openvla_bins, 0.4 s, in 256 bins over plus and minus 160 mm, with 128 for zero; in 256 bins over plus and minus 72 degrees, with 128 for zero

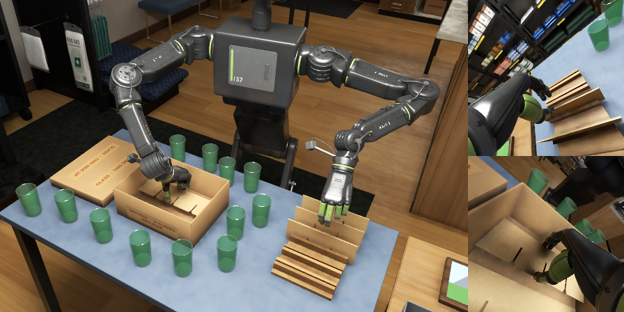R -197 121 1395, -2 79 61, 49 -53 70, 62, tips 15 8 125, 24 84 125, 6 86 125, -10 42 58, -22 40 53. L 262 173 1173, -1 86 52, 40 -47 79, 20, tips 15 -29 124, 24 -64 125, 6 -65 125, -10 -40 66, -22 -39 60. Base. Camera 981, 3 -80 -60

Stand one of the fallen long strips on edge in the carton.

128 113 116 128 128 128 153 128 128 128 128 128 128 128 128 128 128 128 128 128 128 128 128 128 128 128 128 128 53 128 128 128 128 128 128 128 128 128 128 128 128 128 128 128 128 128 128
